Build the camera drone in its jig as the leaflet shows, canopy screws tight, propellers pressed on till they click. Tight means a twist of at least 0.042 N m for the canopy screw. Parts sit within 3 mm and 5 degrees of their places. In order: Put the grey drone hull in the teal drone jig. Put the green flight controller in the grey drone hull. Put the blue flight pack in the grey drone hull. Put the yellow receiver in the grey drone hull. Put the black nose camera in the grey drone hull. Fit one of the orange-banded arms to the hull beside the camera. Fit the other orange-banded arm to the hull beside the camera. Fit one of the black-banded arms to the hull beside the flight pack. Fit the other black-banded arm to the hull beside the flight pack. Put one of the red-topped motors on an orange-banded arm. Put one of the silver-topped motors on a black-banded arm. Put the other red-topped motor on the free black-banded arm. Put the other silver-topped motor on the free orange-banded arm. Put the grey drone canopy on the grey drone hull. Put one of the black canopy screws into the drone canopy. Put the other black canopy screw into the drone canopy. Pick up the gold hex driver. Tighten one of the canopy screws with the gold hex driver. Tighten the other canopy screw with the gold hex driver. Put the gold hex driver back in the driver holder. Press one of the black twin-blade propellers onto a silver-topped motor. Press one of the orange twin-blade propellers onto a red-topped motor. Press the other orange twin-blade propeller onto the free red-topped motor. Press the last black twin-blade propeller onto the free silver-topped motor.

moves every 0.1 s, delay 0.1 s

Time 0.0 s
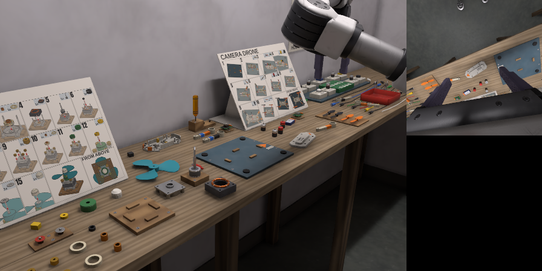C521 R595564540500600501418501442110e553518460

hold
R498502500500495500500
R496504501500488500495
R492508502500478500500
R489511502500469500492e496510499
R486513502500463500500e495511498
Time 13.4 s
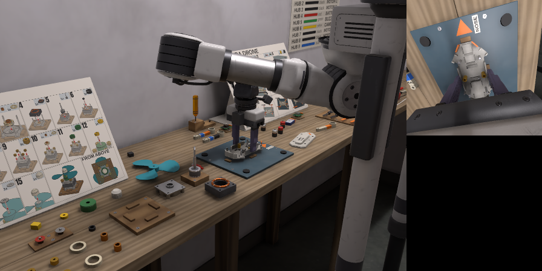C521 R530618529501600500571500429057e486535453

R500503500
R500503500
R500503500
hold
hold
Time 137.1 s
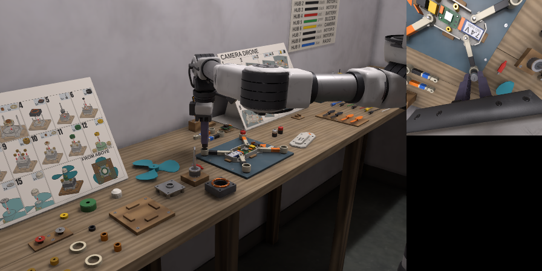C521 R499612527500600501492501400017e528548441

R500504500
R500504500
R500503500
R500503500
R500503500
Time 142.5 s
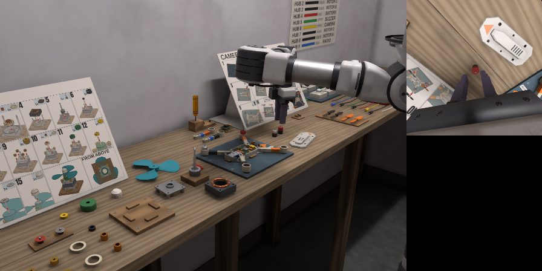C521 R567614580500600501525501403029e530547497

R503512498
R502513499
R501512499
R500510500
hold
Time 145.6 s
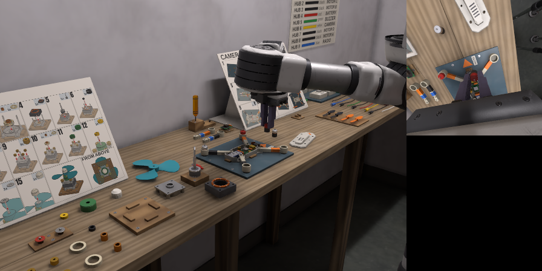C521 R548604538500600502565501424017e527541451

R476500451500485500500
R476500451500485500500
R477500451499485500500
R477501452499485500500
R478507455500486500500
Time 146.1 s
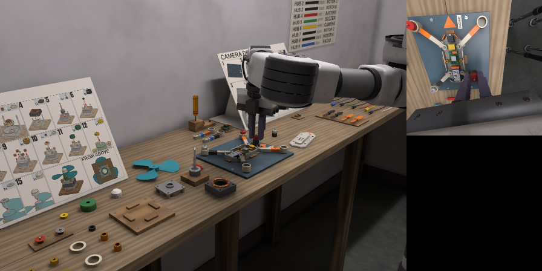C521 R535604512500600501584501445017e536540424

R481513461500487500500e522509467
R488517475499492500500e513512479
R494517489499496500500e504510493
R498511498
hold
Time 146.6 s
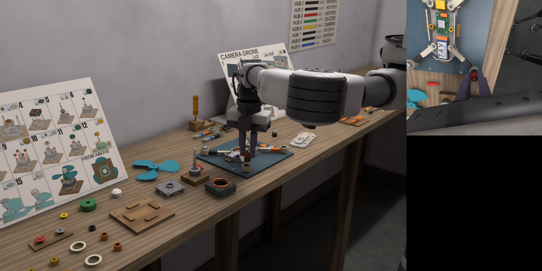C521 R528611499500600501591500459017e545544409

hold
hold
R500500500
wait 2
R500501499
R500502499500501500500
R500503499
R500504500
R500504500
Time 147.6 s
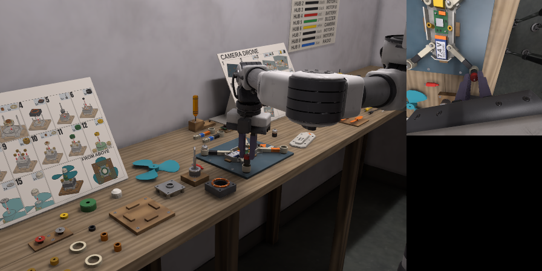C521 R528612498500600501591500458017e545545409

R500503500
R500503500
R500503500
hold
hold
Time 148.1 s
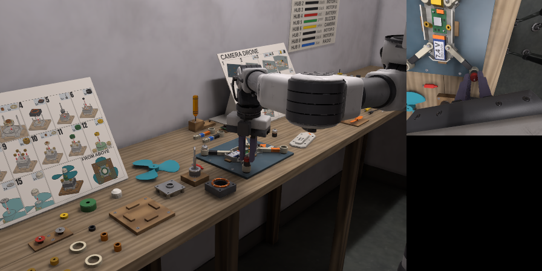C521 R528614498500600501591500458017e545545409

hold
hold
R500503500
R500506500
R500508500
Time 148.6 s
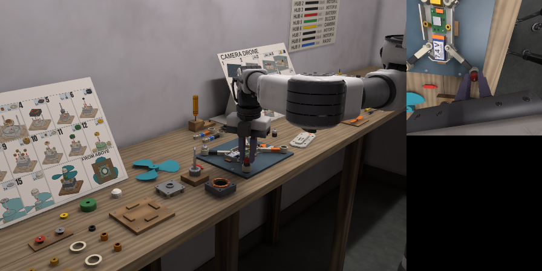C521 R528615498500600501591500458017e545546409

R500508500
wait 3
R500501500500500500510
R500501500500500500509
hold
hold
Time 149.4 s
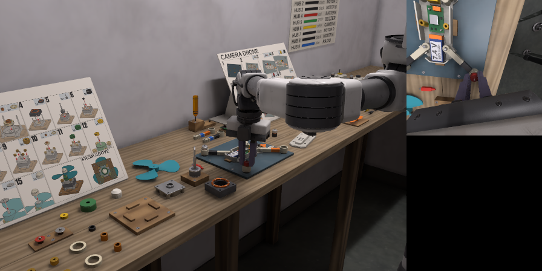C521 R528617498500600501591500458018e545547409

hold
hold
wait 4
R500492500
R500483502
R506477514500499500500
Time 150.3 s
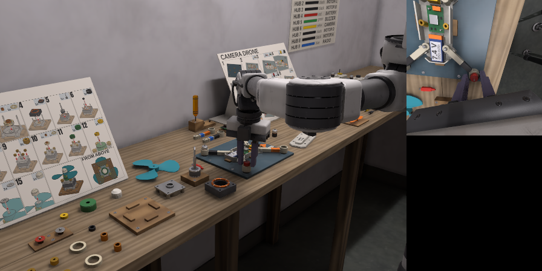C521 R528617498500600501591500458026e545547409

R512478529500498500500
R518486543500497500500
R521494549500497500500
R523499552500497500500
R523500553500496500500
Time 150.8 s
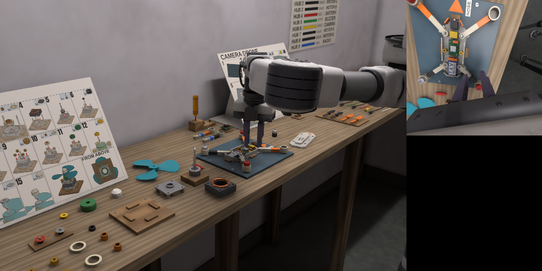C521 R535608514500600501592500461026e536542423

R523500553500496500500
R523500553501496500500
R523500552501497500500
R523500552501497500503
R523500553500496500500
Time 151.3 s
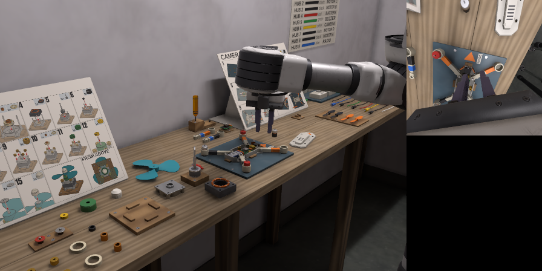C521 R548608544500600501595500468026e526541459

R523501553500496500500e500505560
R522504551501497500500
R520508546501497500500
R514513531
R507515516
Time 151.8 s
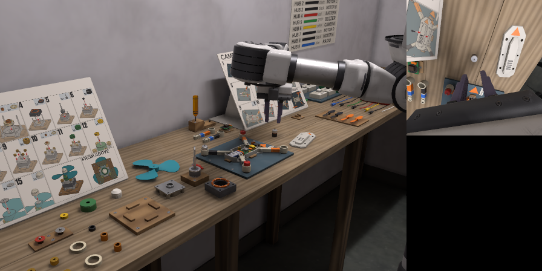C521 R559610568500600500596500474029e527543483

R502511505
hold
hold
hold
hold
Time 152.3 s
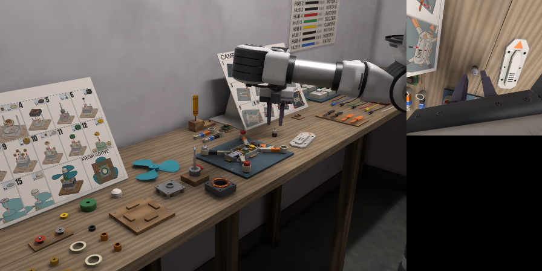C521 R561614572500600501597500474029e528545488

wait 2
R500504500
R501509500
R502513500
R502514500
R501512500
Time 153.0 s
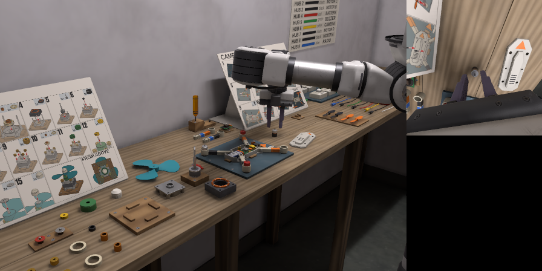C521 R561617572500600501597500474029e528546488

R500509500
R499506499
hold
R500500500
R500499500500500500483
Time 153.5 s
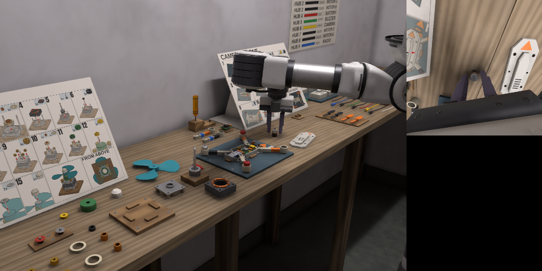C521 R561621572500600501597500474029e527549488

hold
R500500500
hold
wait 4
R500493500
R500484500
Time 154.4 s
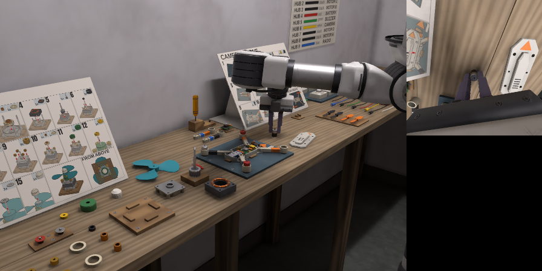C521 R561621572500600501597500474017e528548488

R500471498500499500500
R500462493
R500466479500497500500
R500477464500496500500
R499490453500495500500
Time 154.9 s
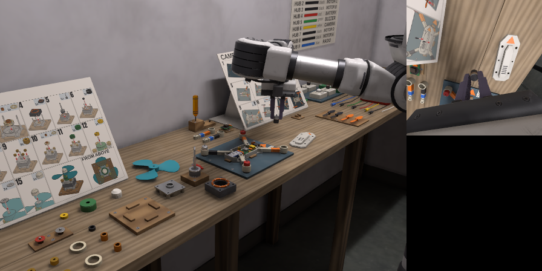C521 R561606566500600501597500477017e527541484

R499497449499494500500
R499500448499494500500e499499450
R499501449499494500500e501501448
R500507452500494499500
R500513459499495499500
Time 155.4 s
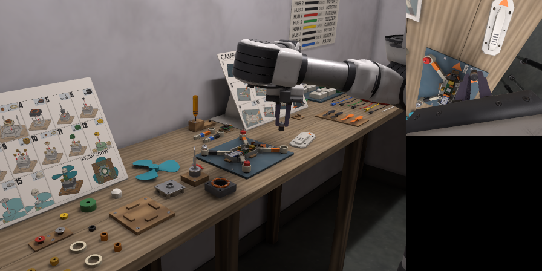C521 R561604540499600501599501487017e526538458

R500517474
R500516489500499500500
R500510497
R500504499
hold
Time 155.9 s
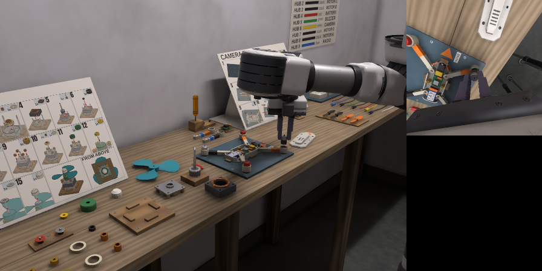C521 R561611531500600501600500491017e528541446

hold
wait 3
R500501500
R501503500
R501505500
R501504500
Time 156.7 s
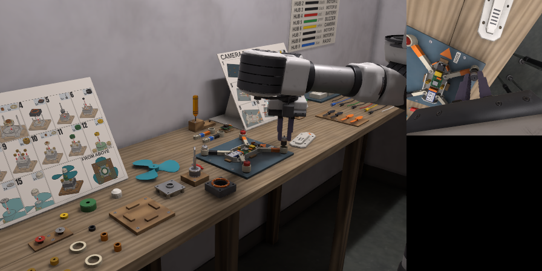C521 R561612531500600501600500491017e528542446

R500503500
R500503500
R500504500
R500503500
hold
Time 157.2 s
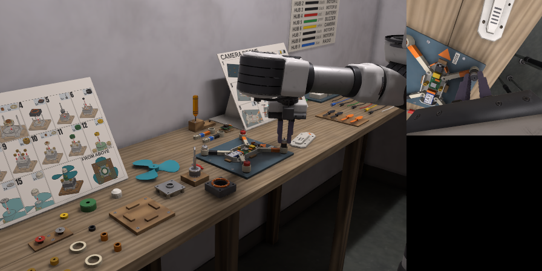C521 R561614531500600501600500491017e527543447

hold
R500503500
R500507500
R500508500
R500507500
R500505500
